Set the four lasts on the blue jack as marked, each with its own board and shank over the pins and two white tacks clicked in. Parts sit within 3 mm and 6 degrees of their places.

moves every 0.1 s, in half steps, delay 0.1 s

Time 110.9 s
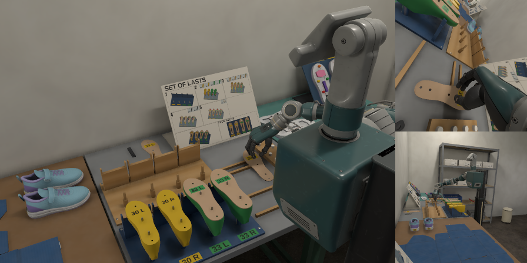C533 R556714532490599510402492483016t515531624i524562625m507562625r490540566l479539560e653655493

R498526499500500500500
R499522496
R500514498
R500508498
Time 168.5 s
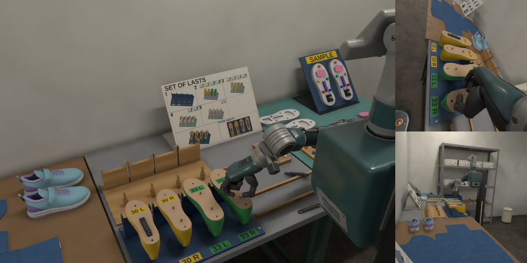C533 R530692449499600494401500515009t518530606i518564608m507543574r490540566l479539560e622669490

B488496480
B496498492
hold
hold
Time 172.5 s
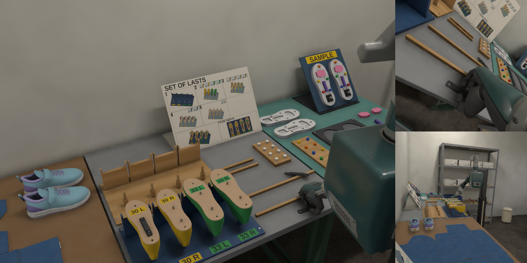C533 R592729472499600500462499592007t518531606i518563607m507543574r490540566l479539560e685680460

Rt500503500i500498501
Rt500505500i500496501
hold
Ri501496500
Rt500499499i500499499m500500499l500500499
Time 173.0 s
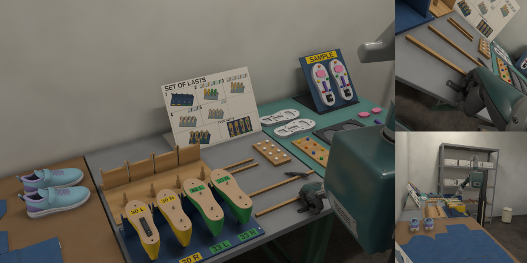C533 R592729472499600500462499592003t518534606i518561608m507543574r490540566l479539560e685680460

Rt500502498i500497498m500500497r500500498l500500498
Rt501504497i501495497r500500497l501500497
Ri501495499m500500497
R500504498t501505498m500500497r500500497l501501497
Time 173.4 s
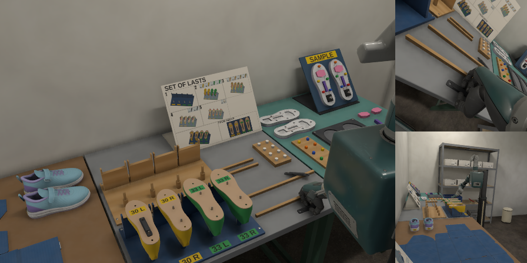C533 R592729472499600500462499592004t518534606i518561607m507543572r490540564l479539558e685680460

Rt500505498m500500497r500500497
R499504496m500500497l500500498
Rm500500497r500501497l500500498
hold
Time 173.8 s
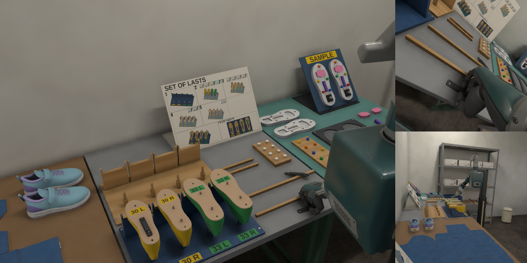C533 R592729472499600500462499592004t518533606i518561607m507544568r490540561l479540555e685680460

R499502496m500500497r500501497l500501498
R497488497
R495470497e497490513
R484446496500494500500t501506497i501494497m500501498r500501498l500501498e490484525
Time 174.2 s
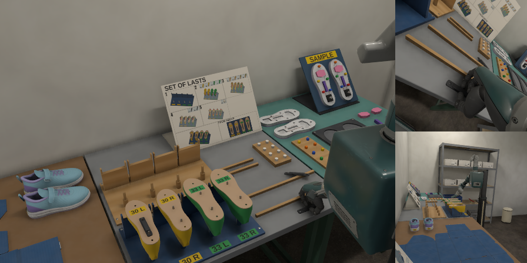C533 R592728472499600500462500592004t518534606i518560608m507544565r490541558l478541553e685680460

R471432493500486500500e479484532
R454428489500476500500e465488540
R438430485498468500500e452488545
R431438483498464500500e446486545
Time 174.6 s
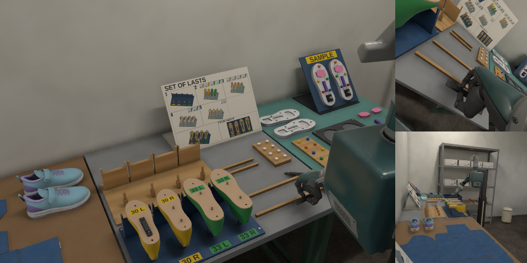C533 R586715471498600500453499588004t518533606i518560608m507545563r490542556l478542551e680677467

R429448481499464502500e445484541
R429458481499464502500
R430464483499462502500
R430468483499462502500
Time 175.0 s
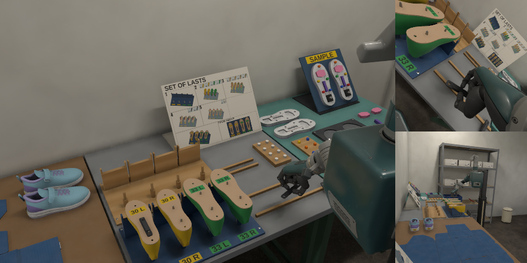C533 R571704468498600498431500572004t518533606i518560608m507545563r490542556l478542551e667674476

R430470483498464500500
R430472483498464500500
R430474483499464502500e446476524
R431478483499464502500
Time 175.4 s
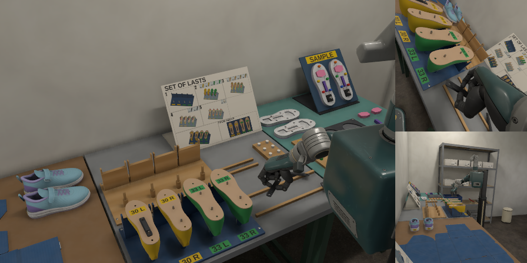C533 R556697464498600497413500549004t518533606i518560608m507545563r490542556l478542551e653671482

R431480481499464502500
R429482481498464500500
R430484483498464500500
R430486483497464503500
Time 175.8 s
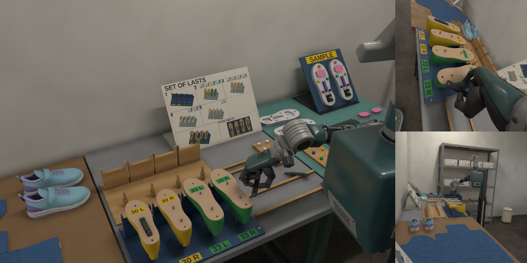C533 R540693460499600495403500524004t518533606i518560608m507545563r490542556l478542551e640666486

R431486483497464503500
R431488483498464500500
R429492481498464500500
R429496481498464500500
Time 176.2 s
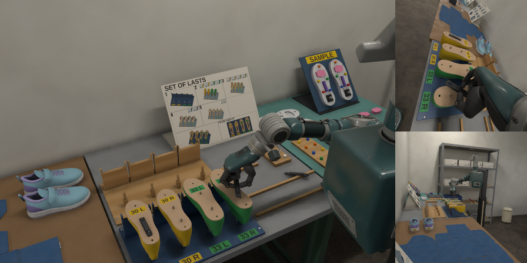C533 R525690457500600493400500496004t518533606i518560608m507545563r490542556l478542551e626661487

R430500483498464500500e430466493
R431506483498464500500e431450495
R436512484498466500500e433452490
R453520487500474502500e448466489
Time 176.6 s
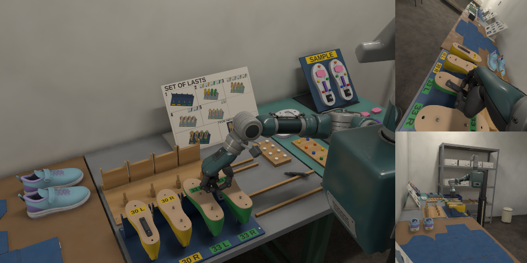C533 R510690453503600492405500468004t518533606i518560608m507545563r490542556l478542551e610654485

R473526492500486502500e471480493
R491518498e489492497
hold
hold
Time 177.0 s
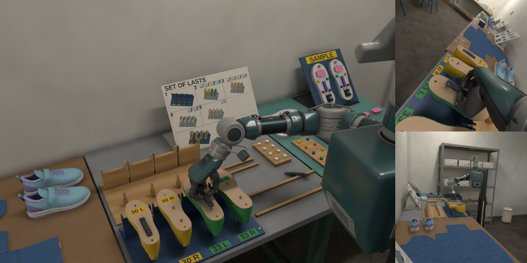C533 R503695452504600492410500456004t518533606i518560608m507545563r490542556l478542551e602649483

hold
hold
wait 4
R502500500500498502500
R504502499
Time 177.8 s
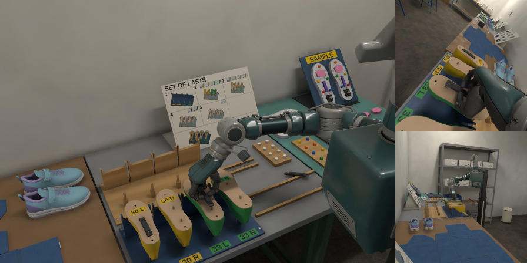C533 R503695452504600492410500457004t518533606i518560608m507545563r490542556l478542551e603649483

R503506497503498503500
R503506497
R503506497
R503508497500500502500
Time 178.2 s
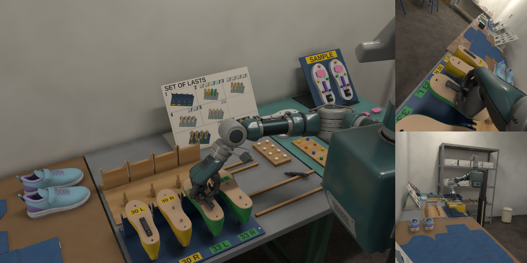C533 R503696452502600494411499455004t518533606i518560608m507545563r490542556l478542551e604649484

R501510498
R501510498
R500510498
R500510498t500506498r500501500
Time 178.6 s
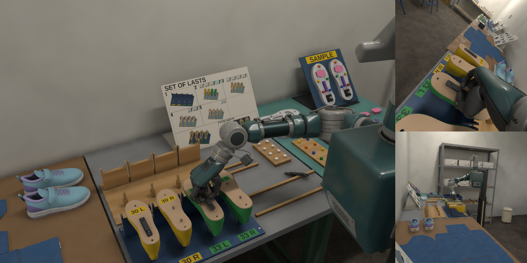C533 R504698452501600494411498455004t518533606i518560608m507545563r490542556l478542551e604651484

R501508498
hold
R502500500
hold
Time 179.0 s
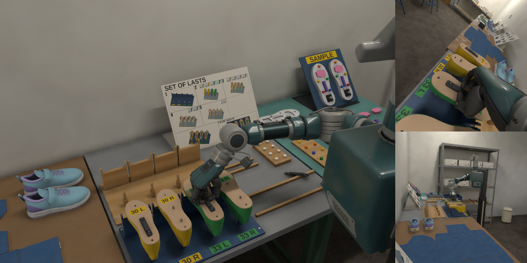C533 R503699452501600494411498455004t518533606i518560608m507545563r490543556l478542551e604652483

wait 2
Rt500503499i500497499
Rt499500500i500499500
Rt500499500i500501500
Rt500498500i500502500
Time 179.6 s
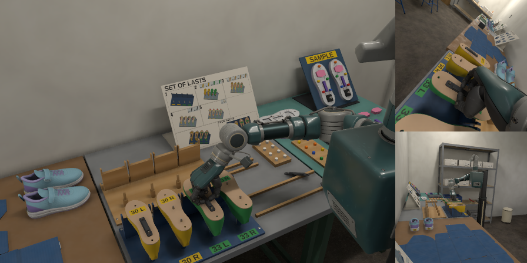C533 R503699452501600494411498455005t517533606i518561608m507545563r490543556l478542551e604652483

Rt500497500i500503500
Rt500497500i500503500
hold
hold
R501490498
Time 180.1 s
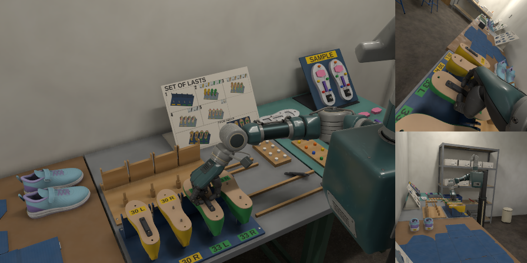C533 R504699452501600494411498455009t518530606i518564608m507545563r490543556l478542551e604652483

R501470498
R510458506500498500500t500501500i500499500m500499511r500497510l501497509
R527456518498494500500t500504499i500496499m500499509r500498508l501498507e526476520
R552468534496488501500t500501500i499499500m499500509r500499507l501499507e547468531
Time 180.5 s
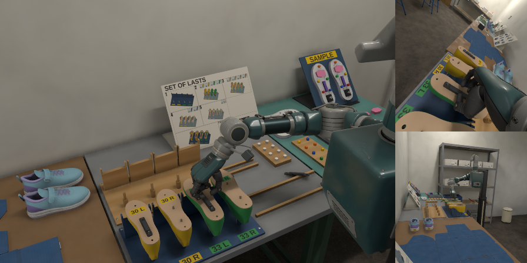C533 R505693453501600493411498454008t518530606i518563608m507543569r490540561l479539555e605649484

R573484549496484501500r500500502l500500502e564482531
R583498559496482501500r500500502e574506524
R585508559494480501500e574520516
R585514559494480501500e571522511
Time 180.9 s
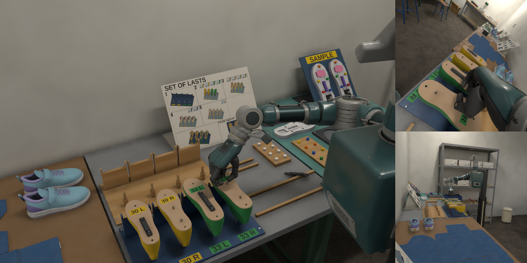C533 R521690464501600491417495444007t517531606i518563608m506544574r490540566l478539559e618646491

R583520559494480500500e566520506
R583524557494480500500e559516503
R583526557496480499500
R581526558496480499500
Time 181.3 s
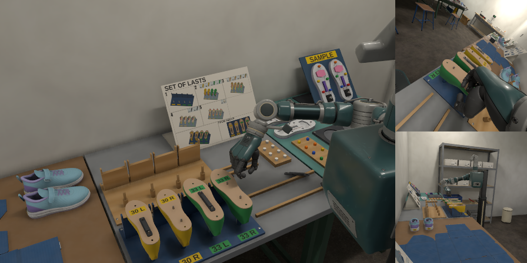C533 R539695477501599487427492432007t517531606i518563608m506544574r490540566l478539559e634650492

R581528558496480499500
R581530558495482497500
R579530556495482497500
R579532556496482499500e521498501
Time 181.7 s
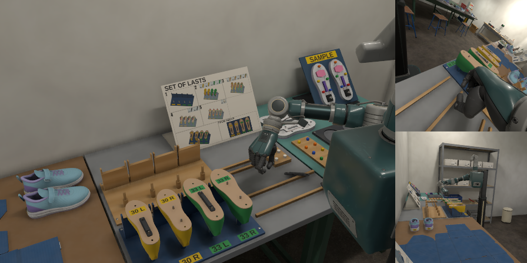C533 R558701491504599484437490423007t517531606i518563608m506544574r490540566l478539559e644653491

R579534556496480499500
R579534556495480497500
R578536554495482497500
R576536553495482497500
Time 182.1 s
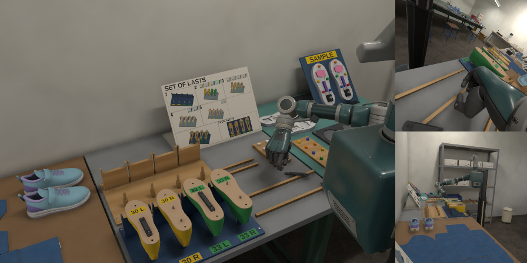C533 R575709503507598480449486415007t517531606i518563608m506544574r490540566l478539559e648654491

R571538550497484497500
R556534539498486499500
R538528525500490498500
R519518511500494498500
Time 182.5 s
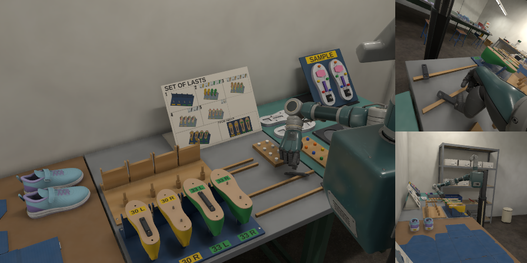C533 R590717513509597478459484410007t517531606i518563608m506544574r490540566l478539559e646655491

hold
R500500498
hold
R500498498
hold
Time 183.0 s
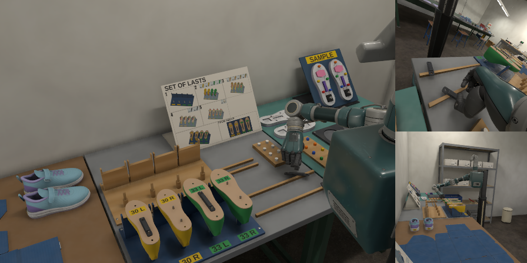C533 R592718515510597478460484410007t517531606i518563608m506544574r490540566l478539559e645656491

R500502498
R497518497500500498500
R497534495499500496500
R497536495
R499528496e481504497
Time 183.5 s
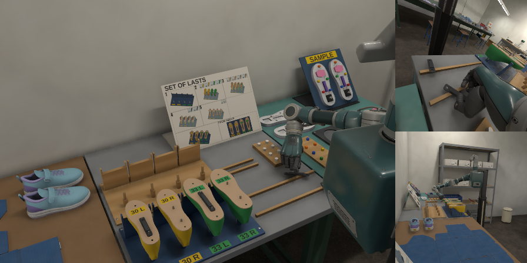C533 R591723514512597477460484410007t517531606i518563608m506544574r490540566l478539559e642658490

R499520496
R500514498
R499510496
hold
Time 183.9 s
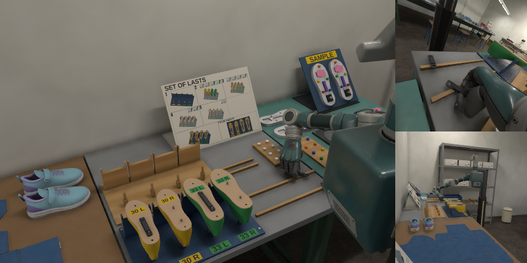C533 R591727514512597477460484410007t517531606i518563607m506544574r490540566l478539559e639659489

Ri500500501
Rt500503500i500498501
Rt500505500i500496501
hold
Rt500501500i500498501
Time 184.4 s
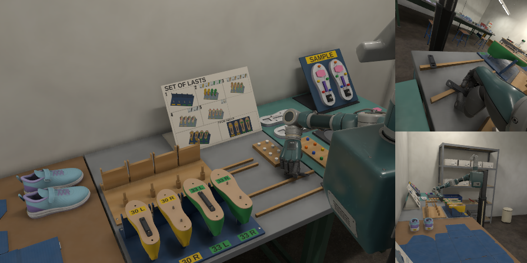C533 R591727514512597477460484410004t517533606i518562607m506544574r490540566l478539559e639659489

Rt500500499i500499499r500500499
Rt501502498i501497499m500500497r500500497l501500498
hold
Rm500500497r500500497l501500497
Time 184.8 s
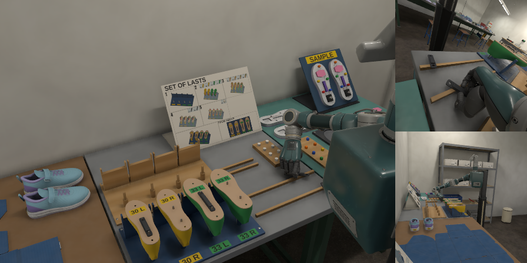C533 R591728514512597477460484410004t518534606i518561607m506544573r490541564l479539558e639659489

Rt500502499m500500497r500500497
Ri500497499m500500497l500501498
Rm500500497r500501498
R500498498l500501499
hold
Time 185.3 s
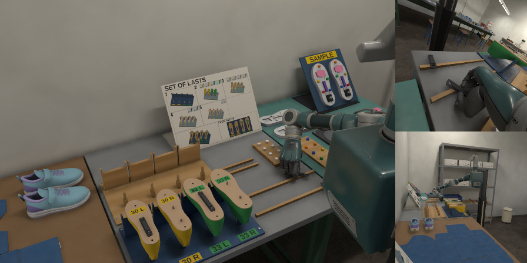C533 R591728514512597477460484410004t518534606i518561607m506544568r490541561l479540555e639659489

hold
hold
hold
Rt500501500i500499500
R499498496t500499500i500501500
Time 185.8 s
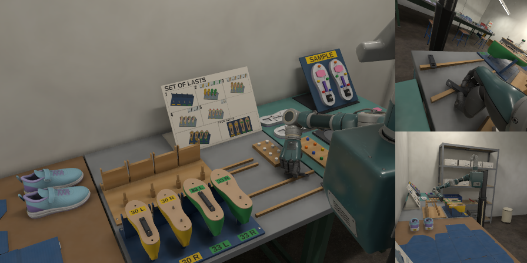C533 R591728514512597477460484410004t518534606i518561607m506544567r490541560l479540555e639659489

R499482496
R500464498t500499500i500501500
R500454498498500500500t500498500m500500502r500500501l500500501
R501458496i500501500m500500504r500499503l500499502
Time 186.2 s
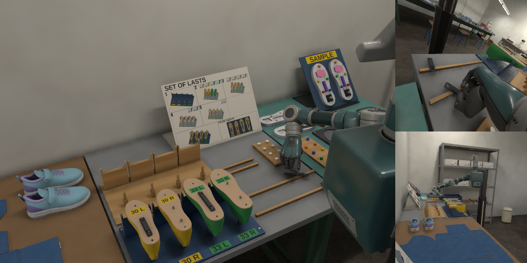C533 R591722515512597477460484410005t518533606i518562607m506544567r490541560l479540555e641657490

R499474496i500501501m500500505r500499504l500499504
R500490498t500499501m500500502r500499503l500499503
Rm500500502r500500502
R500498498m500500502r500500502l500500501
hold
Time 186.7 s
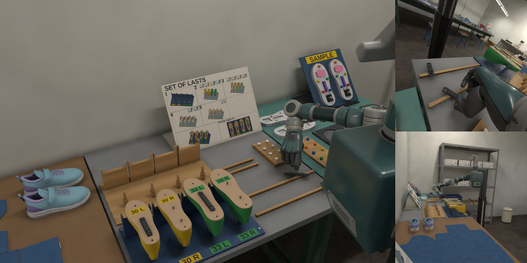C533 R591718514512596476460483410007t518531607i518563608m506543573r490540566l478539559e643656491

hold
hold
R497498497
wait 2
R499500496
hold
R499504496
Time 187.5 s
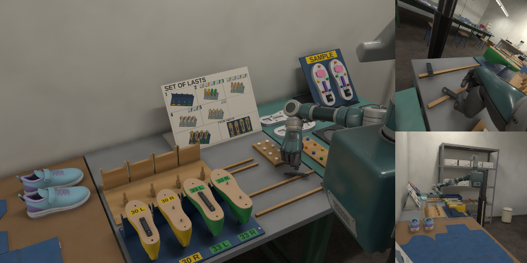C533 R591718514512596476460483410008t518531607i518563608m506543574r490540566l478539559e643655491

R499516494
R499528494500500498500
R499532494
R499528494500498500500
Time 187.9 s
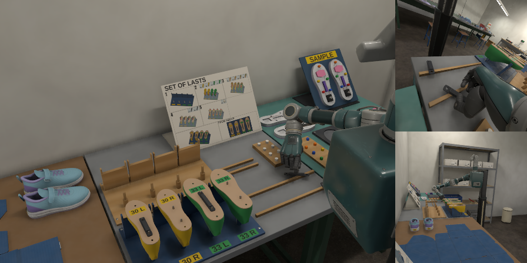C533 R591722514512596476460483410008t518531607i518563608m506543574r490540566l478539559e641657490

R501520496
R500514498500500500500
R499512496
R499510496
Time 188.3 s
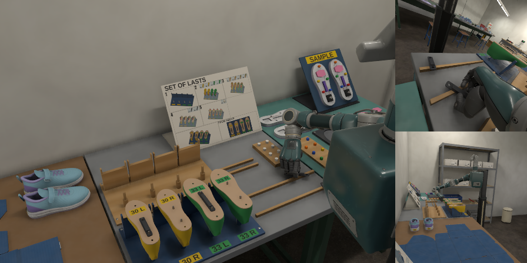C533 R591727514512596476460482410008t518531607i518563608m506543574r490540566l478539559e639659489

hold
Ri499500500
hold
Rt499502500i499499501
Rt499505500i500496501
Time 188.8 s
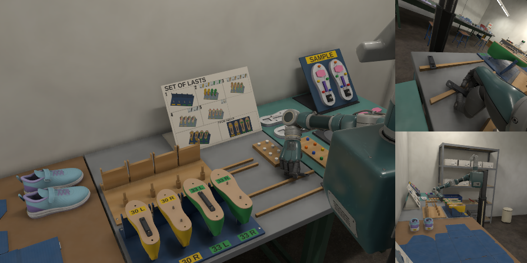C533 R591728514512596476460482410008t518531607i518563607m506543574r490540566l478539559e638660489

Rt500505500
Ri500496501
Rt500499499i500499500
Rt501501498i501497499m500500499r500500498l501500499
Ri501497498m500500497r500500497l501500497
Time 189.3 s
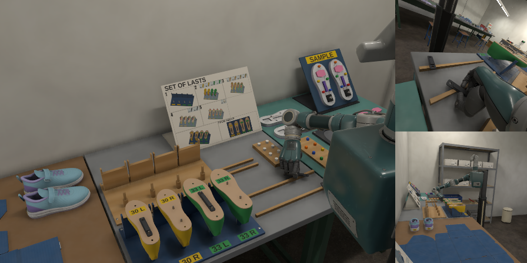C533 R591727514512596476460482410004t517534607i518562608m506543574r490540566l478539559e638660489

Rt500503499i500496499
Rm500500497r500500497l500500498
Rm500500497l500501498
Rt500503499r500501498
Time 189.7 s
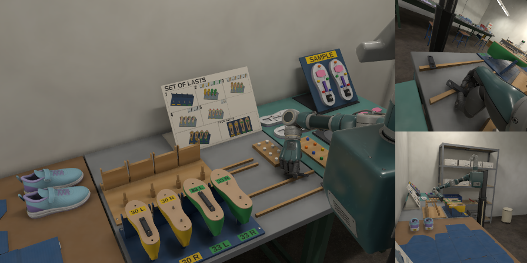C533 R591727514512596476460482410004t517534606i518561607m506543570r491540562l479539556e638660489

Rm500501498
R499492496r499501498l500500499
R497478495
R484458486502504500500m500500499e525482508
R468444471502510501500t500502499r500501499e537480509
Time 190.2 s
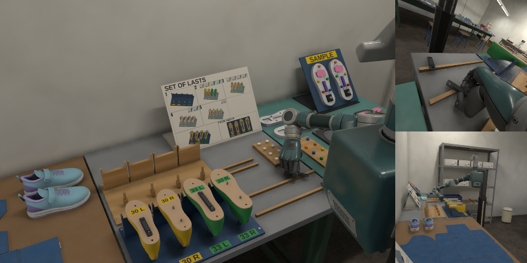C533 R591726514512596476460483410004t517534606i518560608m506544567r490541560l479540554e639659489

R450440457504516501500e538484505
R437442448506520500500t500503499i501496498m500500499e530490503
R427444442506522500500i500497499e521492501
R424446439506522500500r500500499l500501499e511492501
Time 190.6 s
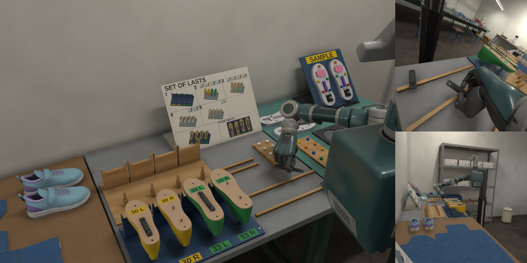C533 R581713506510597478451486414004t517534606i518560608m506544566r490542559l478540554e648655490

R422450438506522500500t500504498i501496498m500500499e500494502
R420456438507524502500i501495497m500500498r500501498l500501498e493492504
R419460436506524500500t500505498m500501498r500501498
R421460436508524500500i501494497m500501498
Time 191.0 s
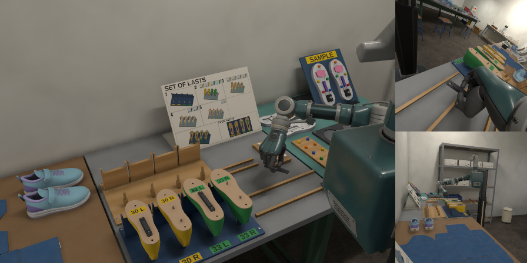C533 R564703493506598482437490423003t517534606i518560608m506544565r490542558l478541553e648653491

R419464434508524500500r500501499l500500499
R417466435508524500500t500506498
R417472435508524498500t500505498e452480506
R417476433506526499500t500506498e443478504
